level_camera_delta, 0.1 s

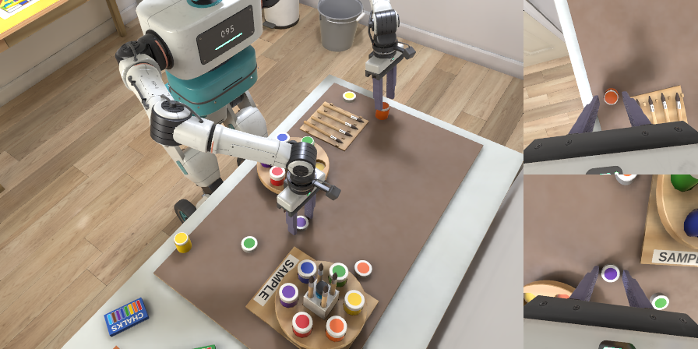R 42 1002 618, 0 100 0, -68 0 -73, 56. L 323 953 1017, 13 98 -12, -68 0 -73, 55. Base. Camera 1790, -5 79 61, 100 6 0

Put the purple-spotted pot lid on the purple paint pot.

R500503501 L500500500 B500500500
